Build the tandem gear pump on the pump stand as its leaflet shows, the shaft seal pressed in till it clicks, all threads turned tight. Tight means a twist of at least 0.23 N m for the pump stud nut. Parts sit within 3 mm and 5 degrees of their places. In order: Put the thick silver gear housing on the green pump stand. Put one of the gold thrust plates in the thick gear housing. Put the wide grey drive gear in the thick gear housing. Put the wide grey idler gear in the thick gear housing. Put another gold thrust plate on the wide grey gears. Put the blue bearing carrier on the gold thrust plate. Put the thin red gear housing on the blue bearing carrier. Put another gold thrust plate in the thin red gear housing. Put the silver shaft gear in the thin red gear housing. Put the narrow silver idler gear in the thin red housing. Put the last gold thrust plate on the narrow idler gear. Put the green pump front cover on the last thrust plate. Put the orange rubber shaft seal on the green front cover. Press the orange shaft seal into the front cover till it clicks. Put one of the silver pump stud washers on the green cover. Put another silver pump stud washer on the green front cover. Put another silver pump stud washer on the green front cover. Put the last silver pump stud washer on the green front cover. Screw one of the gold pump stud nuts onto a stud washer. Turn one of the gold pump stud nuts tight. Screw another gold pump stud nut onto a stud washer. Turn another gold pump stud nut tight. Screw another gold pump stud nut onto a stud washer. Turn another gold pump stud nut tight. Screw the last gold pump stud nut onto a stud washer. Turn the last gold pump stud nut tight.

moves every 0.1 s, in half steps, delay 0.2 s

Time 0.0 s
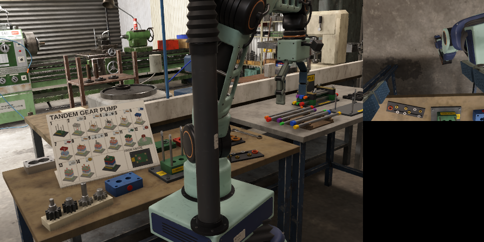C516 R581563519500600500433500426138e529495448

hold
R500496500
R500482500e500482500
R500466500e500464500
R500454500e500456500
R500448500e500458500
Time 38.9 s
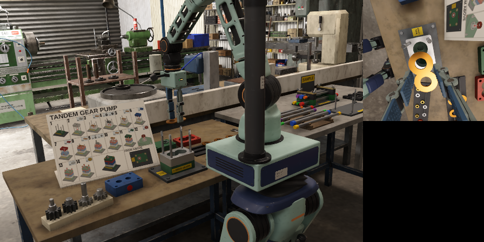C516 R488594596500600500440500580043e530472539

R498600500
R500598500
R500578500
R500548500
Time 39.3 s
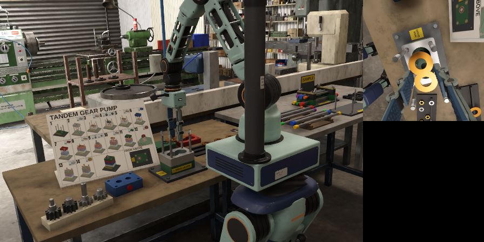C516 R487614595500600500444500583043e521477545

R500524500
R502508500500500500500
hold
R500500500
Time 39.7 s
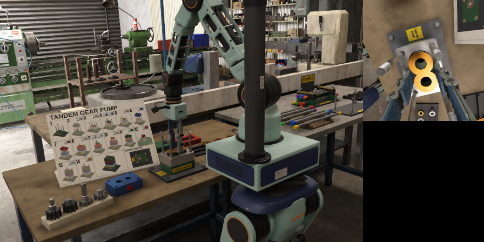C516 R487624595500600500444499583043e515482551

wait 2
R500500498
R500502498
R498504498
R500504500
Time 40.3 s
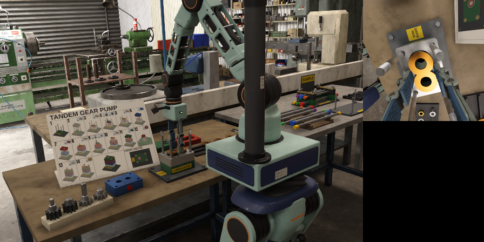C516 R487624595500600500444500583043e515482551

R500506500
hold
hold
R500500500
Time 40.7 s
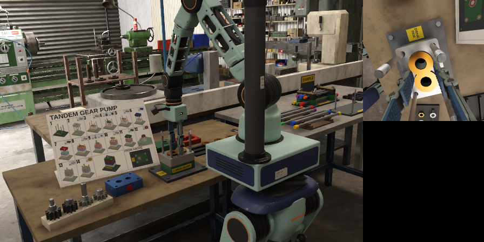C516 R487625594500600500444500583043e514483552

hold
hold
R500500500500500500510
hold
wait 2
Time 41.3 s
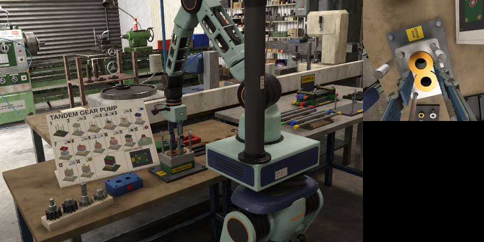C516 R487625594500600500444500583047e514483552

R500492500
R500480500
R500456500
R500430500
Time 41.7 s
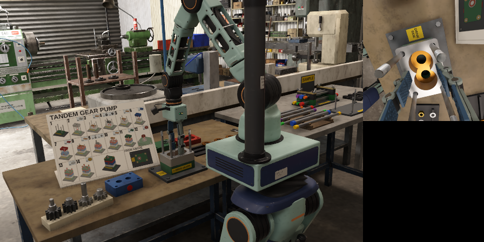C516 R487624595500600500444500583053e514483552

R502406500
R500390498
R498386498
R493392495
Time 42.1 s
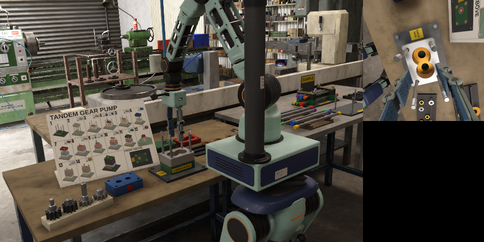C516 R487607594499600500444499583053e522476544

R481414482
R463438465500498498500
R458464462
R469486470
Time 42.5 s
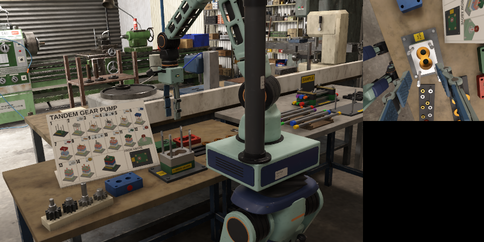C516 R484586592499600501443499582053e533470535

R476498477
R476500477498498500500
R463502465
R444504448500498500500
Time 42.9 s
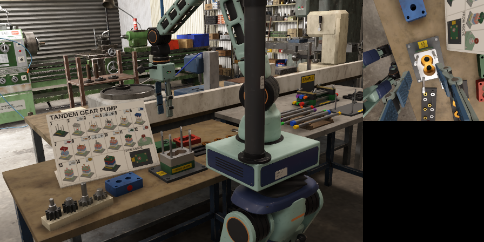C516 R478583585500600501443499582053e533470532

R427508432500496500500
R416510422
R415516418500496502500
R415520418500496502500
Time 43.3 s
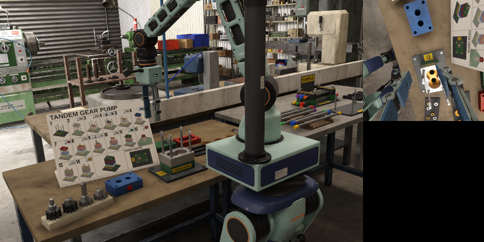C516 R464584573501600501441500581053e529471531

R413524418500496502500
R413528420
R415532420500496502500
R415534420
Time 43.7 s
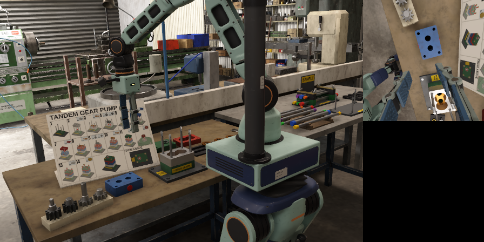C516 R446589555500600501439500579053e518474528

R415536420500496502500
R415536420
R418534423500496502500
R417534420
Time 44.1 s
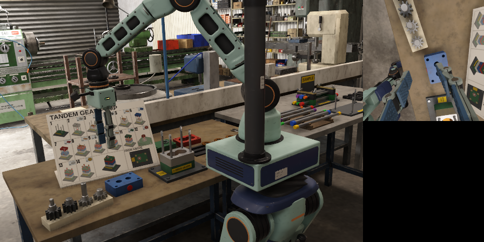C516 R427596538501600501437500577053e504482524

R415536420500496502500
R414536422500496502500
R418536425500496502500
R420538425500496502500
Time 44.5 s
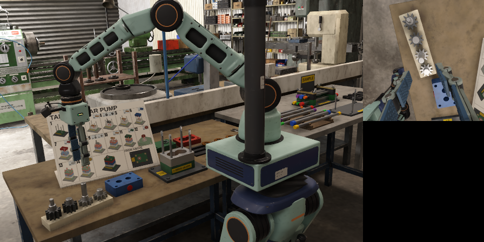C516 R408604520501600501435500576053e489495517

R430546435
R449560454
R468560474499498504500
R484548489
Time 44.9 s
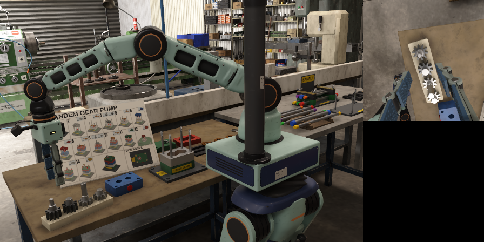C516 R393613505501600501433500574053e476514510

R494526497
R500510502
hold
hold
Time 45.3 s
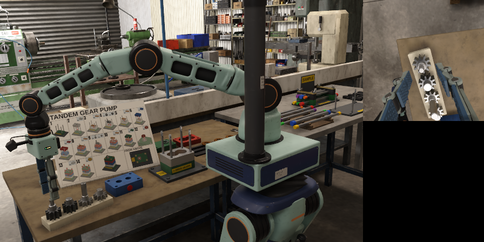C516 R390622503500600501433499574053e472524508

hold
hold
R501504496500500500480
R501512492
R501522494
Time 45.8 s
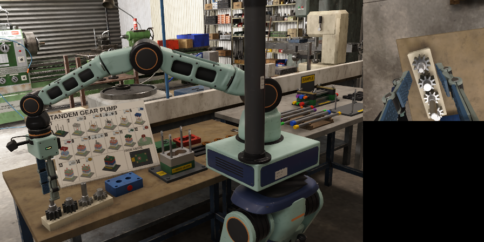C516 R390622503500600501433499574053e473523509

R500528498
R500530500
R500528500
R500524500
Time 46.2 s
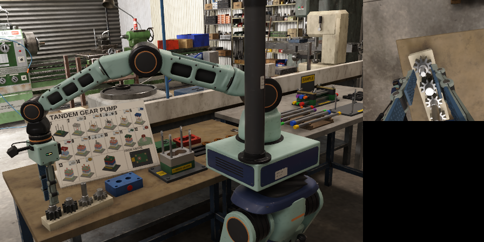C516 R390627502500600501433499574033e472525508

R500520500
R500512500
hold
hold
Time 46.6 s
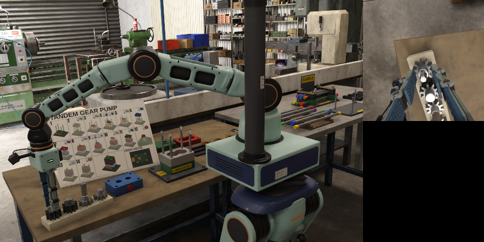C516 R390632502500600501433499574033e471528508

hold
hold
R500500500500500500477
hold
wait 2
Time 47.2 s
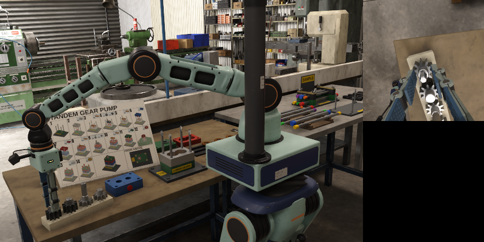C516 R390632502500600501433499574029e471528508

hold
hold
hold
hold
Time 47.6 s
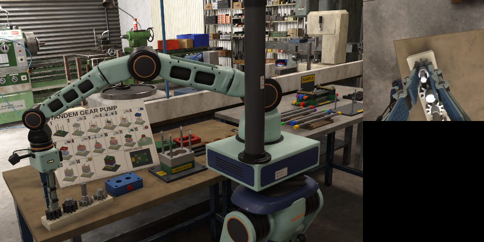C516 R390632502500600501433499574021e471528508

R500494500
R500482500
R498474500
R500474502
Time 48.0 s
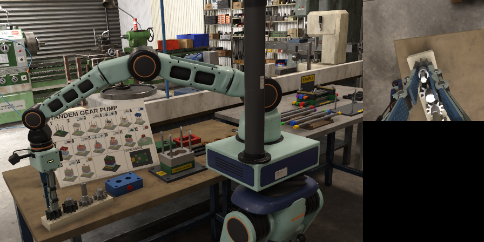C516 R390631502500600501433499574021e471528508

R502470502
R503458505
R516442515
R535428533
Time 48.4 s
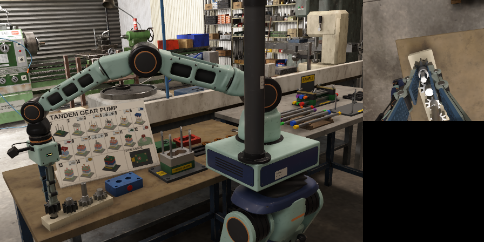C516 R390625502500600501433499574021e472525508

R552424550500502500500
R568430565500504498500
R575442572500504498500
R576444576500504498500
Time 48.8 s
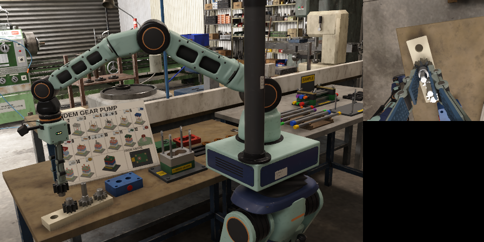C516 R398611510499600500433499575021e479510511

R578442575
R579442573500504498500
R578442575
R578442577499504496500
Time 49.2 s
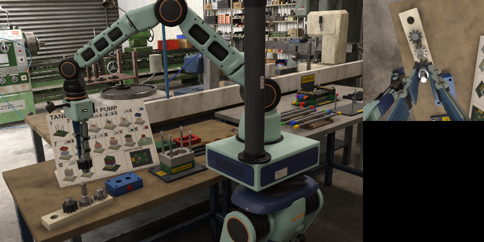C516 R415599526499600500435499576021e493492517

R578442577
R576444574500504498500
R578446575
R580446577500504498500
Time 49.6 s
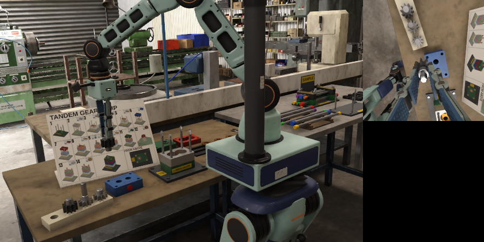C516 R432587543500600500437500578021e508480523

R580452577
R581458581500504498500
R583466580
R585472582500504498500
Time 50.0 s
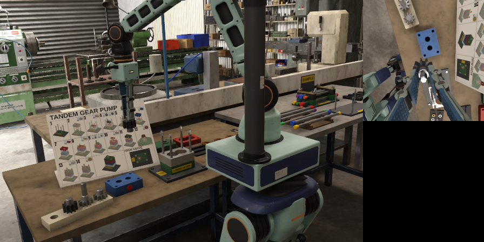C516 R450576559500600500439500579021e523472527

R580480577
R573486572500504500500
R557492555
R537494535
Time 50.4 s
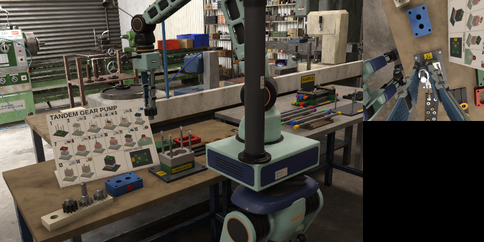C516 R468571577500600500441500581021e533469529

R522498522
R521500520502502498500
R528512527
R538530537500502500500
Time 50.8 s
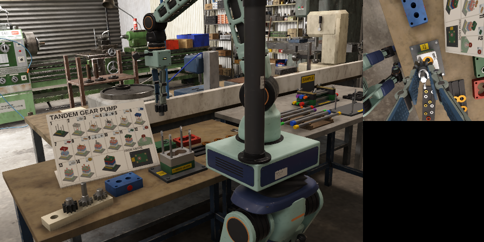C516 R476571584500600500442500582021e537468530

R535556535
R521582522
R509600508
R502612500
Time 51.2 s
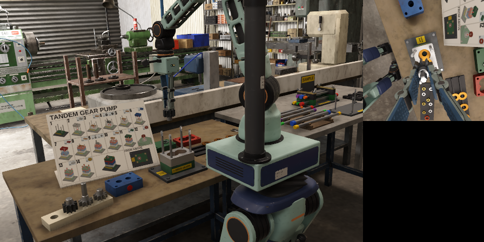C516 R483580591500600500443500582021e535469532

R500608500
R500594500
R500572498
R500548498
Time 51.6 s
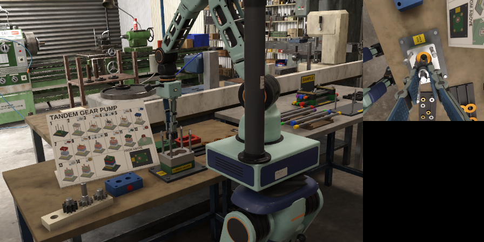C516 R483604592500600500443500582021e524474539

R500530498
R500524500
R500516500
hold
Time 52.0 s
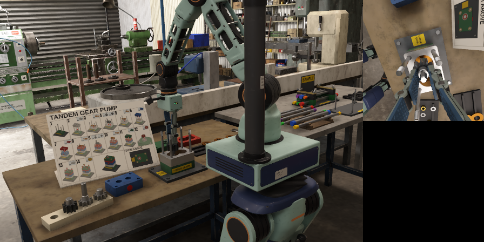C516 R483614591500600500443500582021e518478544

hold
hold
hold
R498498500500502500500
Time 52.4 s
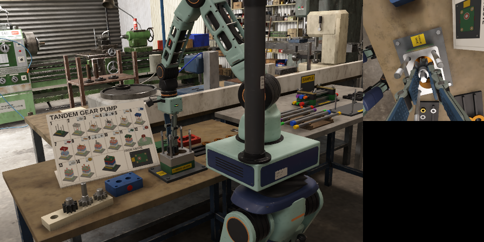C516 R483616591500600500443500582021e517479545

R498498500500504500500
R498502500500504500500
R500506500
R500508500
R500508500
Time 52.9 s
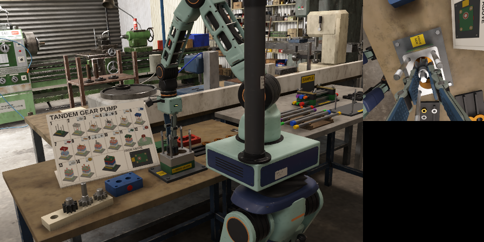C516 R483616591500600500445500584021e516479545

R500508500
R500508500
R500510500
R500510500
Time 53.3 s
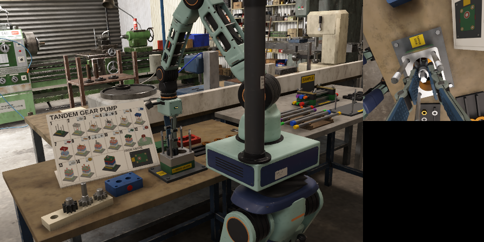C516 R483618592500600500445500584021e515480546

R500508500
R500508500
R500508500
R500508498
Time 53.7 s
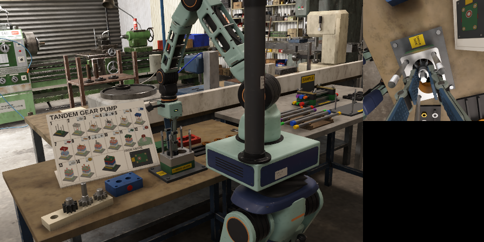C516 R483621592500600500445500584021e514481548

R500508498
R500510500
R500510500
R500508500
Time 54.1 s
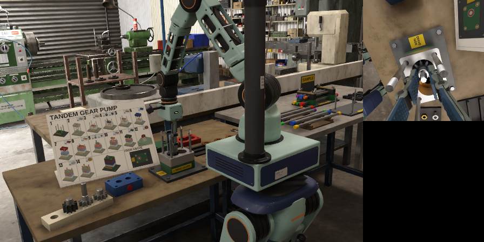C516 R483623591500600500445500584021e513482548

R500504500
hold
hold
hold
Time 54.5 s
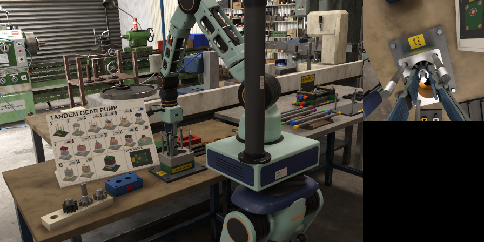C516 R483625591500600500445500584021e511484550

R500500500500500500512
hold
hold
hold
